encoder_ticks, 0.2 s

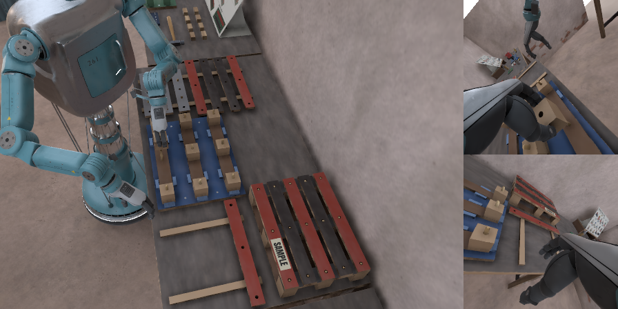R joints 47 48 -40 79 55 -59 6, 580 -360 147, 0 0 -100, 98 20 0, 82, tips 15 -2 125, 21 95 126, 4 95 126. L joints 46 2 -54 94 26 -81 19, 452 -84 160, -1 1 -100, -73 68 1, 45, tips 15 -15 124, 21 -75 125, 5 -75 126. Torso joints 417. Base. Camera 1136 -761 1245, -30 55 -78, 85 53 5
2587,2591,1597,2951,2678,1374,2118,82,15,-2,125,21,95,126,4,95,126,2569,2065,1429,3118,2344,1127,2266,45,15,-15,124,21,-75,125,5,-75,126,417,0,0,2048

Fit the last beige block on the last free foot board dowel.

2586,2591,1597,2951,2679,1375,2117,82,15,-2,125,21,95,126,4,95,126,2562,2057,1419,3097,2337,1157,2255,29,16,-33,122,21,-64,123,5,-68,124,417,0,0,2048
